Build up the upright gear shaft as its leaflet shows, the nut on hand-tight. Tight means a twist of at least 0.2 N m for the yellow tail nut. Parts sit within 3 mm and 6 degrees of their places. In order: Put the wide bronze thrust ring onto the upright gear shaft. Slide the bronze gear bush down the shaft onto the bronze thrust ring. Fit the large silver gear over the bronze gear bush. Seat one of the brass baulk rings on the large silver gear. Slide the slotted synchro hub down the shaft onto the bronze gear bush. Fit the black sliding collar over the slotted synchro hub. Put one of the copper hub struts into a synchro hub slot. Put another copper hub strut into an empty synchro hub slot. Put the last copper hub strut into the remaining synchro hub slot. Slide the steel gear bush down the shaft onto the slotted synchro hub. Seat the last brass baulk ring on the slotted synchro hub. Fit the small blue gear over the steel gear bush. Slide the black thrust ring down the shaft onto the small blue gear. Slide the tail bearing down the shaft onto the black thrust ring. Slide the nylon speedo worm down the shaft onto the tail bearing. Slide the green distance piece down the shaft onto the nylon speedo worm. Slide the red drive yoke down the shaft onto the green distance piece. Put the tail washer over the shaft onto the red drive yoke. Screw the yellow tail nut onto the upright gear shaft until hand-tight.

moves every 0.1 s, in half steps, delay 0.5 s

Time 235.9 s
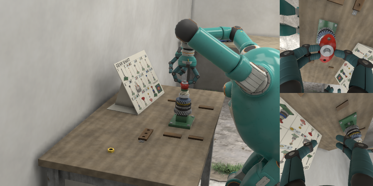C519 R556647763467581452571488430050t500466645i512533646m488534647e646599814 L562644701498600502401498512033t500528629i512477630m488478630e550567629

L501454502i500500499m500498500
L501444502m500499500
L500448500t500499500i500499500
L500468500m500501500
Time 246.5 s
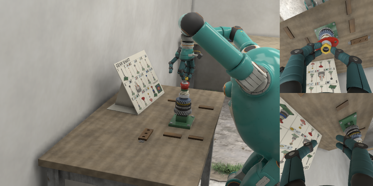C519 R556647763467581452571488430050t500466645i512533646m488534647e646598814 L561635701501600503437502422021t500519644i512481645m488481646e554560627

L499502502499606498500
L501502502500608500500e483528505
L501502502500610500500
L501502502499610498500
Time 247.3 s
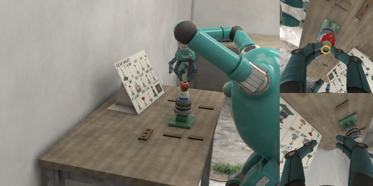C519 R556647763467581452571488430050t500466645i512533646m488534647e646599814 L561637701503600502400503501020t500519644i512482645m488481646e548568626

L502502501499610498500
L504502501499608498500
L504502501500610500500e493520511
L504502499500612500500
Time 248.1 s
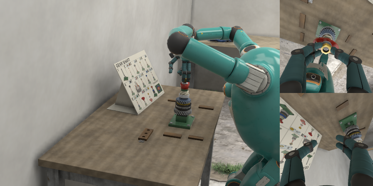C519 R556647763467581452571488430050t500466645i512533646m488534647e646598814 L561637702502600496510503599020t500519644i512482645m488481646e542581631

L501502498499610498500e494520500
L501502498499610498500
L501502498499610498500
L501502496500610500500
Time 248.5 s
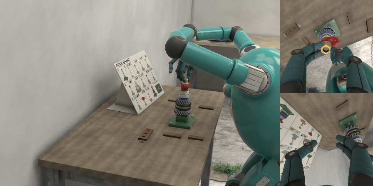C519 R556647763467581452571488430050t500466645i512533646m488534647e646598814 L562637702499600496581503559020t500519644i512482645m488481646e541585632

L499502496500610500500e495520497
L499502498499608498500e498500488
L499502498499610498500e500494487
L499502498500602500500
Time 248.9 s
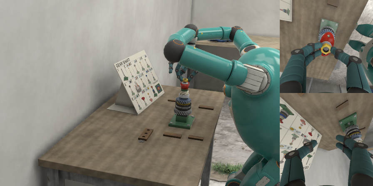C519 R556647763467581452571488430050t500466645i512533646m488534647e646598814 L562637702496600499598503480020t500518644i512482645m488481646e539590632

L499502498500564500500
L500502500500524500500
L500502500
hold
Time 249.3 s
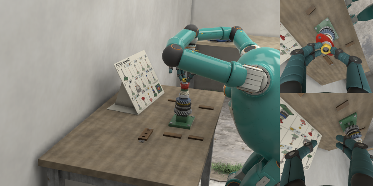C519 R556647763467581452571488430050t500466645i512533646m488534647e646599814 L562637701496600502551503414020t500518644i512482645m488481646e538593631

Lt500494498i500504499m500508498
L500502500500496500500t500498500i500502500m500503500
L500502500500494500500t500501500i500499500m500499500
L500502500498494501500t500502500i500498500m500498500
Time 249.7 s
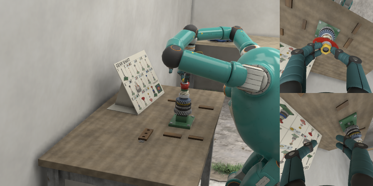C519 R556647763467581452571488430050t500466645i512533646m488534647e646598814 L562637701497600504504504400020t500518644i512482645m488481646e538594630

L500502500498492501500t500503500i500496500m500497500
L500500500500488500500t500504500i500496500m500497500
L500500500500480500500m500497500
L500500500500444500500t500503500i500497500
L500500500500406500500t500503500m500498500e506476498
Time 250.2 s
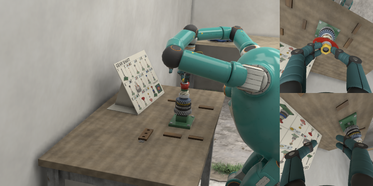C519 R556647763467581452571488430050t500466645i512533646m488534647e646598814 L562637701497600504506504400022t500519645i512481645m488480646e538594630

L498500501500390500500t500503501i500497501
L500500500500388500500
L500500500500388500500t500502501
L498500501501386502500m500499500e508472500
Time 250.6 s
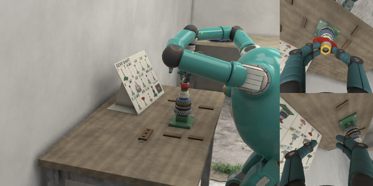C519 R556647763467581452571488430050t500466645i512533646m488534647e646598814 L562638701497600503515503401029t500523644i512477645m488476646e538594630

L499500502501386502500
L501500502500386500500
L500500500502388499500e508480500
L498500501501388502500
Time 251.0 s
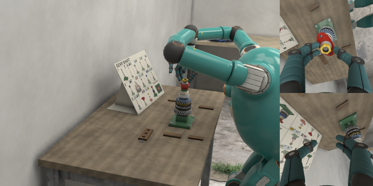C519 R556647763467581452571488430050t500466645i512533646m488534647e646598814 L562638701497600500580503440035t500527645i512475646m488475646e539589631

L500500500501386502500e510472493
L500498500501386502500
L500500500502386501500
L500502500502386501500
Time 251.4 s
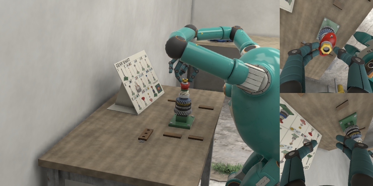C519 R556647763467581452571488430050t500466645i512533646m488534647e646598814 L562638701498600498598502521036t500527646i512474646m488474646e541584631

L500500500500386500500e513472494
L500500500500386500500
L500500500501386502500
L500502500499388502500e518468497
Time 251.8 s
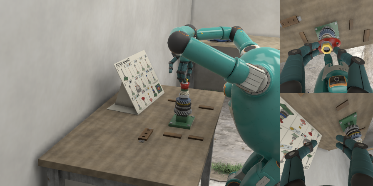C519 R556647763467581452571488430050t500466645i512533646m488534647e646598814 L561638701500600498548502587036t500527646i512474646m488474646e543578630

L500500500499388502500
L500500500501386502500
L500500500501386502500
L500500500499388502500
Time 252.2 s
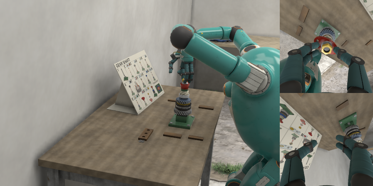C519 R556647763467581452571488430050t500466645i512533646m488534647e646598814 L561638701501600499465501594036t500527646i512474646m488474646e546573628

L500500500498388501500e525466507
L501500502498396501500t500496500i500504500m500503500
L500500500501432502500t500495500m500509500
L500500500500470500500t500495500i500505500m500506500
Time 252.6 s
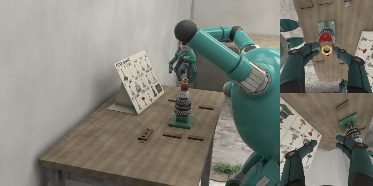C519 R556647763467581452571488430050t500466645i512533646m488534647e646598814 L561638701501600500406501534036t500527646i512474646m488474646e550567628

L500500500500496500500t500495500i500505500
L500500500500514500500t500495500i500504500m500504500
L500500500500554500500t500499500i500499500m500500501
L500500500500592500500t500494498i500503499m500504499
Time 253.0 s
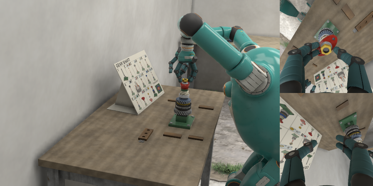C519 R556647763467581452571488430050t500466645i512533646m488534647e646598814 L561638701500600500411500454035t500527646i512475646m488474646e555560630

L500500500499608498500t500489495i500507497m500508497
L501500502499610498500t500485494i500510497m500510496e480528498
L501500504501612498500
L503500503502612499500t500485495i500507498m500511497
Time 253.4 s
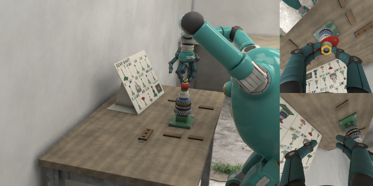C519 R556647763467581452571488430050t500466645i512533646m488534647e646598814 L561638701500600500415500447024t500521646i512480646m488480646e555559630

L503500503502612499500e485524498
L504500501499612498500
L504500501499612498500
L504500501500612500500
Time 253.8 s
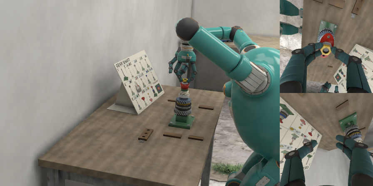C519 R556647763467581452571488430050t500466645i512533646m488534647e646598814 L561638701500600500402500519019t500520645i512484645m488482646e550566629

L506500500500614500500e489522505
L506500498499614498500
L504500499499612498500
L503500497499612498500
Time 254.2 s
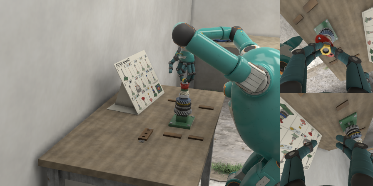C519 R556647763467581452571488430050t500466645i512533646m488534647e646598814 L561638702500600500449500586019t500519645i512484645m488482646e547572628

L503500497499612498500e492520500
L503500497499612498500
L503500495500612500500
L501500496500612500500
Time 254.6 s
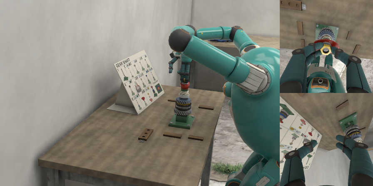C519 R556647763467581452571488430050t500466645i512533646m488534647e646598814 L561638702500600500531500595019t500519645i512484645m488482646e544578629

L501500496499614498500e492524502
L499500496499612498500
L499500496499612498500
L497500497500610500500e495520504
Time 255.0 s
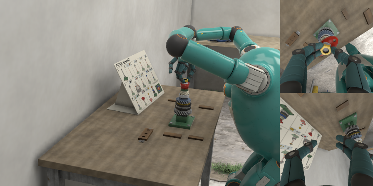C519 R556647763467581452571488431050t500466645i512533646m488534647e646599814 L561638702500600500591500540019t500519645i512484645m488482646e541583630

L498500499500612500500
L498500499498612501500
L496500499499612498500e495522506
L496500499499604498500t500490496i500505498m500509497
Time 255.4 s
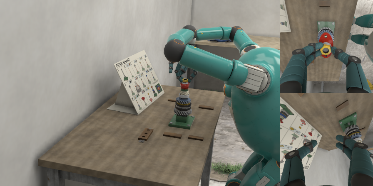C519 R556647763467581452571488430050t500466645i512533646m488534647e646598814 L562638702500600500591500458019t500519645i512484645m488482646e539589630

L498500501500570500500t500496499i500502500m500503499
L498500501500532500500t500501500i500499500m500499500
Lt500502500i500498500m500498500
Lt500503500i500497500m500497500
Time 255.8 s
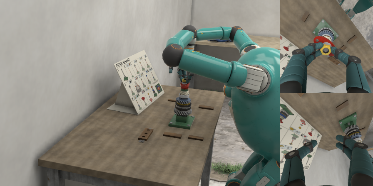C519 R556647763467581452571488430050t500466645i512533646m488534647e646598814 L562639701500600500529500404019t500519645i512484645m488482646e538594631

Lt500504500i500496500m500496500
Lt500506500i500492501m500494500
hold
hold
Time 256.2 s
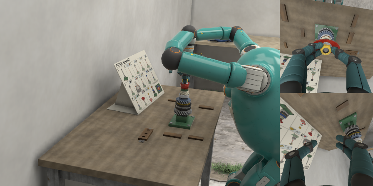C519 R556647763467581452571488430050t500466645i512533646m488534647e646598814 L562639701500600500476500403021t500520646i512484645m488481647e538597632

L500500500500478500500t500501500m500498500
L500500500498452501500
L500500500499424502500i500499500e504482499
L501500502501404502500
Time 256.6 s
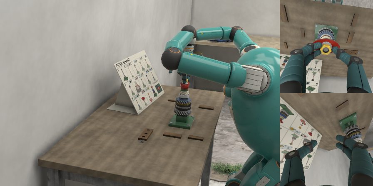C519 R556647763467581452571488430050t500466645i512533646m488534647e646598814 L561639701500600500476500403029t500525646i512479646m488477647e538597632

L500500500501394502500e504478493
L500500500500390500500
L500500500500390500500e505476490
L500498500501390502500
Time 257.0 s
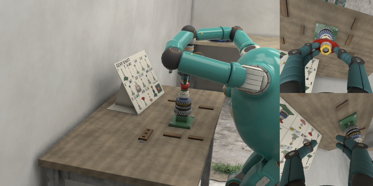C519 R556647763467581452571488430050t500466645i512533646m488534647e646598814 L561639701500600500493500400036t500528646i512475646m488474647e538596632

L500500500501392502500
L500502500500390500500
L500500500500390500500e507474496
L500500500501390502500
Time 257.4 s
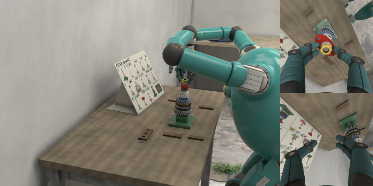C519 R556647763467581452571488431050t500466645i512533646m488534647e646599814 L561639701500600500565500424037t500528646i512474646m488474647e539592631

L500498500501390502500
L500500500498390501500e510474499
L500500500500392500500
L500500500501390502500
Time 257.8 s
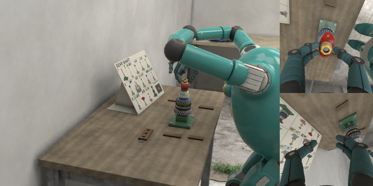C519 R556647763467581452571488430050t500466645i512533646m488534647e646598814 L561639701500600500600500497037t500528646i512474646m488474647e540587630

L499498498499390502500
L500500500498390501500e515470500
L500500500501390502500
L500498500501392502500
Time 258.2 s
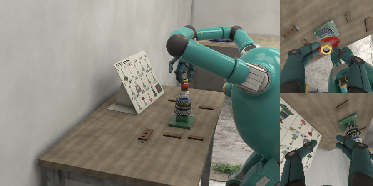C519 R556647763467581452571488430050t500466645i512533646m488534647e646598814 L561639701500600500570500571037t500528646i512474646m488474647e542581629

L500498500500392500500
L500500500500390500500e518470503
L500500500501390502500
L501500502501390502500
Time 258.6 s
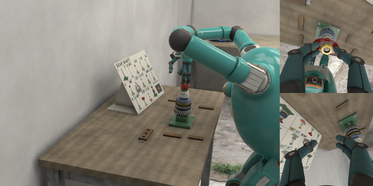C519 R556647763467581452571488430050t500466645i512533646m488534647e646598814 L561639701500600500494500600037t500528646i512474646m488474647e545575629

L500500500500390500500
L500500500500392500500
L500500500498392501500e525466507
L500500500498398501500t500495500i500504500m500504500
